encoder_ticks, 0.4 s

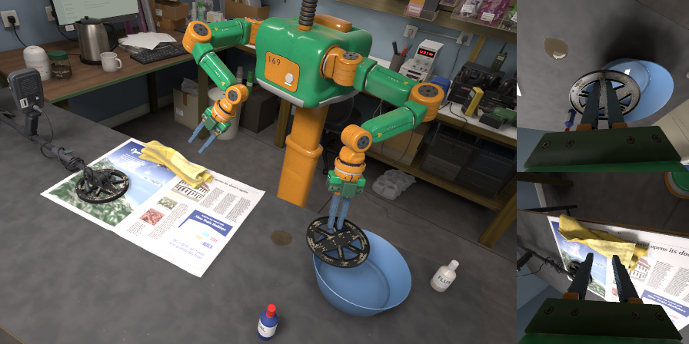R joints 94 9 -123 109 69 -87 89, 353 -119 110, 32 -40 -86, -20 86 -48, 36. L joints 79 94 -97 116 69 -68 71, 303 384 124, 17 16 -97, -68 73 0, 11. Torso joints 880. Camera 898 605 721, -61 -50 -61, -70 71 11
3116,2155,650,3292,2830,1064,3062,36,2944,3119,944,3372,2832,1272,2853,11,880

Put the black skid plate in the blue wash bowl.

3077,2083,660,3228,2837,1048,3076,36,2899,3123,919,3196,2867,1376,2765,6,880
